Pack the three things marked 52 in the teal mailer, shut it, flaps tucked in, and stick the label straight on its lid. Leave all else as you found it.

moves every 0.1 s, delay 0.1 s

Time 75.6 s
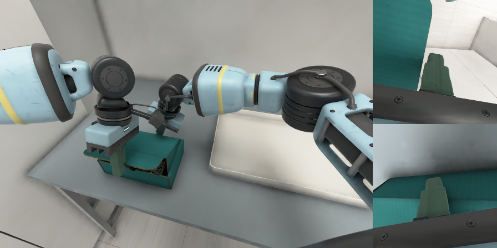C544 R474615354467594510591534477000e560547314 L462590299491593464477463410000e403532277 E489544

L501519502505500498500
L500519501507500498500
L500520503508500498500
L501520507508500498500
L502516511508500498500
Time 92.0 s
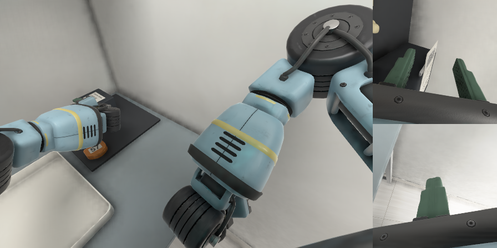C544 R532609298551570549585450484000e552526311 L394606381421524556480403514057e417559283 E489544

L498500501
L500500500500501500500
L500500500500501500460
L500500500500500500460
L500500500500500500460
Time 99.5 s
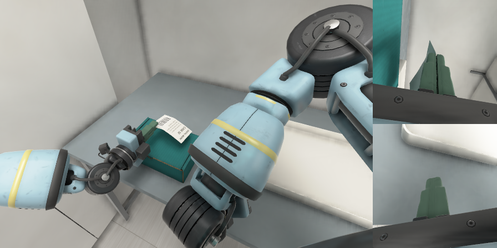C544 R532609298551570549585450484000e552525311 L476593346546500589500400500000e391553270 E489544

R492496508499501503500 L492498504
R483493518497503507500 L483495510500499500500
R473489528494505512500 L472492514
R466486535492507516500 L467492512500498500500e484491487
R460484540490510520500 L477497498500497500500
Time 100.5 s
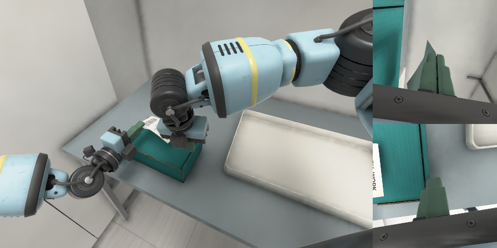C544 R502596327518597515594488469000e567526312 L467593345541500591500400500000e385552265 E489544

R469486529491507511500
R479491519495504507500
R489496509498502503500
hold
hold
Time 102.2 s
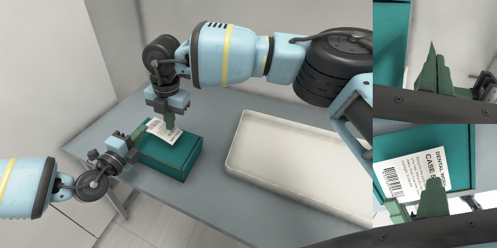C544 R488592340500600500591500459000e560532313 L468596344541500591500400500000e387554267 E489544

R502515500500502500500 L499516499
R501515500 L498513500
R501516500 L498511501
R501517500 L498509501
R501518500 L499506501
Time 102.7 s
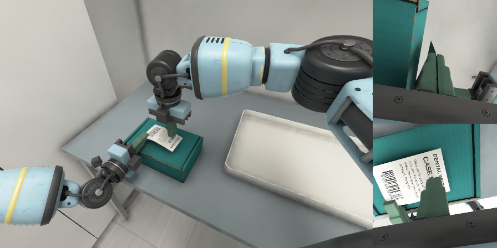C544 R489600340500600500590500457000e560535314 L467604344541500591500400500000e388560267 E489544

R500518500
R500515500
R500513500
R500511500
R500509500
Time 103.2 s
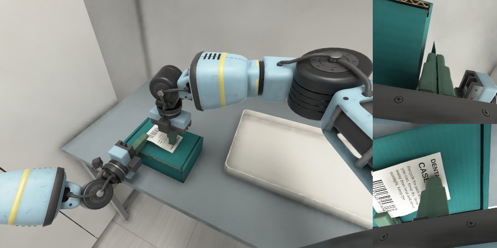C544 R489609340500600500590500457000e560540314 L467605344541500591500400500000e388561267 E489544

R500507500
hold
hold
hold
hold
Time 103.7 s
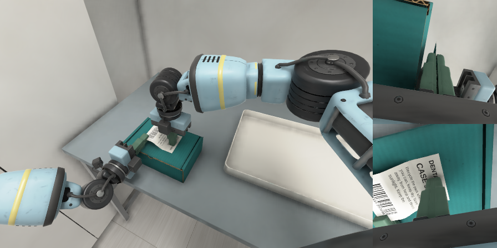C544 R489610341500600501590500457000e560540315 L467606344541500591500400500000e388561267 E489544

hold
hold
L499500502
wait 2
L499497502500499500514
L499495501
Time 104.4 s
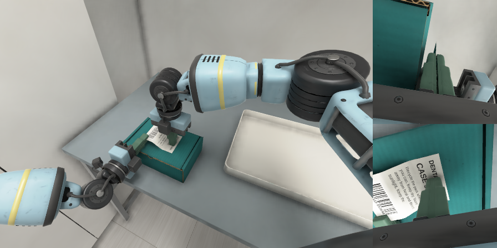C544 R489610340500600501590500457000e560540315 L467605344541500591500400500000e388561267 E489544

L499496501
hold
L500500501
hold
hold
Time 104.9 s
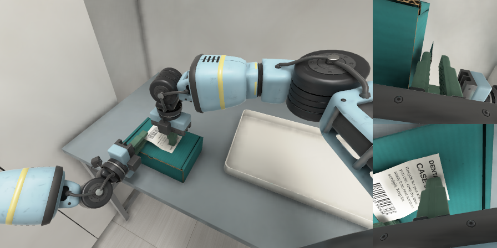C544 R489610340500600501590500457000e560540315 L467604344540500591500400500014e388560267 E489544

L499501502
L494500504e499496500
L488500505e496495497
L485499500
L483499492e484502484
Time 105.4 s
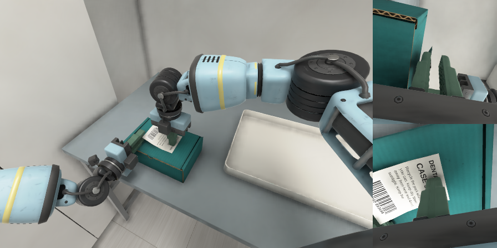C544 R489610341500600501590500457000e560540314 L463604346540500591500400500014e387559266 E489544

L481497481e477505475
L480496472e475502472
L483496473e479498476
L487498480e485497482
L493498490e492498490
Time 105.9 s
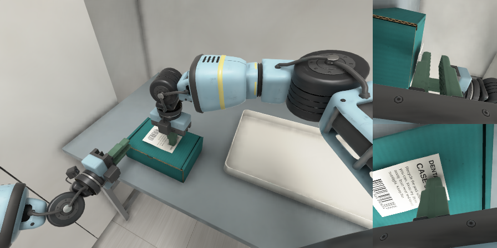C544 R489610341500600501590500457000e560540315 L454602334540500591500400500014e376559254 E489544

Le498499497
hold
hold
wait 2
L500501501
hold
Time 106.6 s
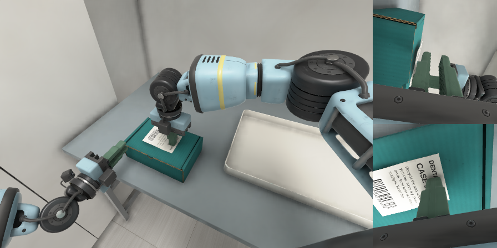C544 R489610341500600501590500457000e560540315 L453602332541500591500400500014e374559252 E489544

L499501501
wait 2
L500501501
R500502500
R500495500
R494490503
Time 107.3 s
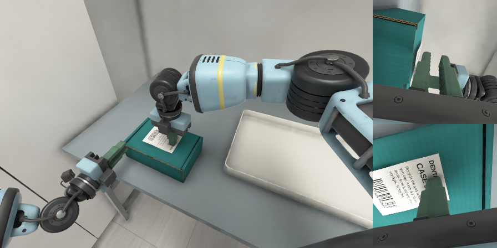C544 R489610340500600501590500457000e560540314 L453602332541500591500400500014e374559252 E489544

R484490508
R479497509
R482504508
R489509506 L500501500
R496512503
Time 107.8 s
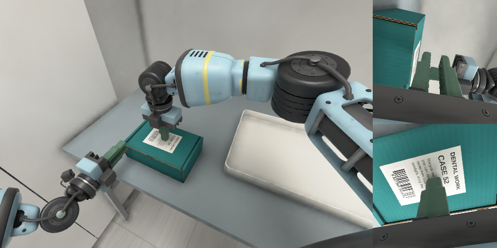C544 R482608344501600500590499457000e551541313 L453602332540500591500400500014e374559251 E489544

R499510501
R500505500
hold
hold
hold
hold
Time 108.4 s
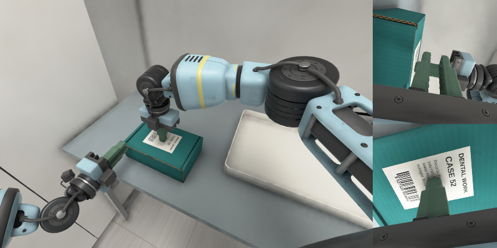C544 R480610345500600500590500457000e549542313 L453602332541500591500400500014e374559252 E489544

R500501500
R499494500
R493489504
R483490509
R479498509
R483506507
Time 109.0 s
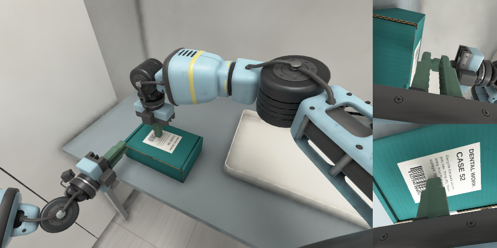C544 R475607347500600500590500457000e545542312 L453602332541500591500400500014e374559251 E489544

R490510505
R497511502
R499509500
R500505500
hold
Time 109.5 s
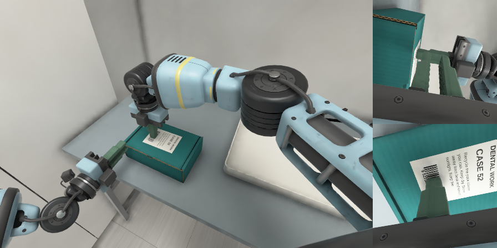C544 R472610349500600500590500457000e537545310 L453602332541500591500400500014e374559252 E489544

hold
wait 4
R500495500 L498496496500500500516
R501484500499501500530 L495490490
R504470499 L492485485
R509463495 L492483482
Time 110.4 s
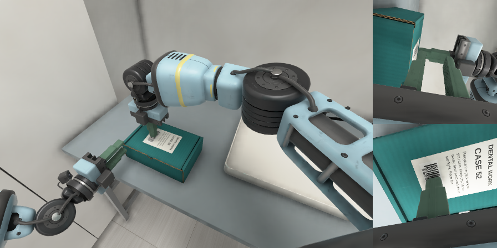C544 R472607348501600500590499456005e538543310 L452600329540500591500400500030e373558249 E489544

R514459493 L493485484
R517459492 L495489489
R515466493 L498495495
R511477495 L499499499
R506488497
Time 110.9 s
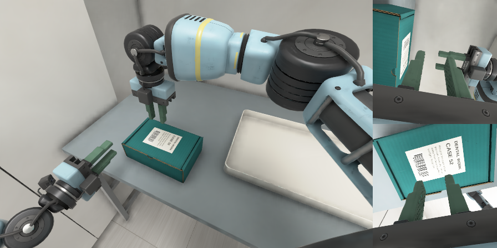C544 R479586345500600500590500456030e548531311 L449593323541500591500400500030e368555241 E489544

hold
hold
hold
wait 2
L501500499
hold
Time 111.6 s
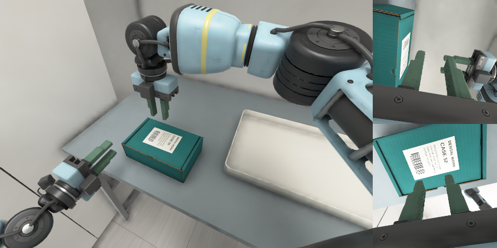C544 R480583344500600500590499456030e550529311 L449593323541500591500400500030e368555241 E489544

hold
L500500500
hold
hold
hold
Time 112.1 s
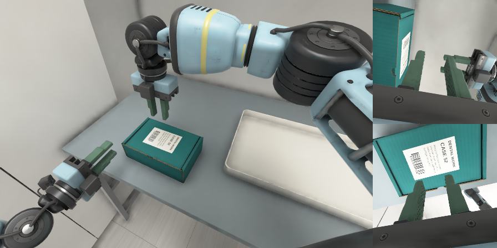C544 R480583344500600500590499456030e550529311 L449593322541500591500400500030e368555241 E489544

hold
hold
hold
hold
hold
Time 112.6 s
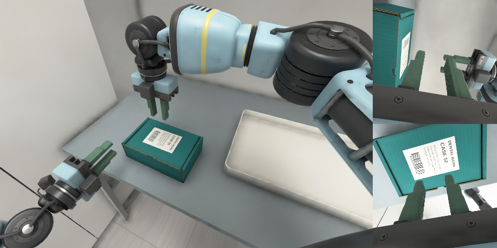C544 R480583344500600500590499456030e550529311 L449593322541500591500400500030e368555241 E489544

done
